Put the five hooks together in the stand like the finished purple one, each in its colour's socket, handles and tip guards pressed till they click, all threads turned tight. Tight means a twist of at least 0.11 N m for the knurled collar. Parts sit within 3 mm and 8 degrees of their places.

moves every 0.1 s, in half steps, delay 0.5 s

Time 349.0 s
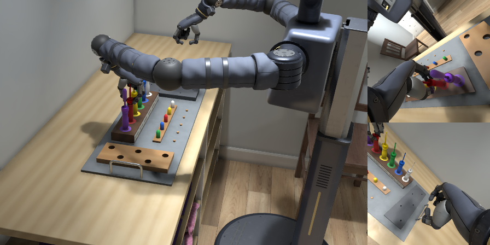C530 R509654683500600500400500498011t517528606i518566608m506544574r490540566l479539559e601618727 L460675596488599511403491476018t514470624i524436625m506436625r490457556l478459551e496624535

L501500504502406499500
L501500502501412502500r500501501l500500501
L501500502501414502500r500501502l500501502
L500498503502416499500l501502503
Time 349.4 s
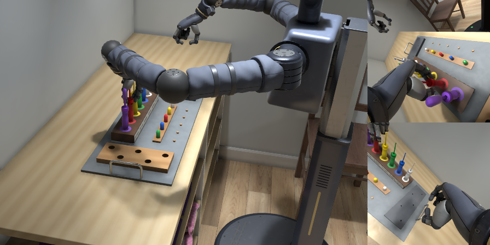C530 R509654683500600500400500498011t517528606i518566608m506544574r490540566l479539559e601618727 L460675596483599497455490411024t515472624i524433625m506433626r490457556l478459551e500624514

Re501500502 L500500503502416499500r500501502e497508507
L500500503500414500500l500500502e492538520
L498500501498402501500t500501500r500500502l500500503e485538538
L496500501498392501500r500500502
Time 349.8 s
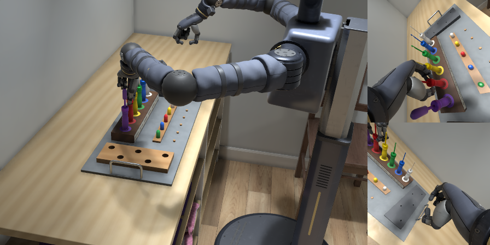C530 R509654683500600500400500498011t517528606i518566608m506544574r490540566l479539559e601618727 L460675596488598488521490403024t515472624i524433625m506433625r490458557l478459551e503620507

L496500501500386500500
L497500500500388500500r500500502e476494579
L498498501497426500500r500500502l500500502
L498498501497472500500
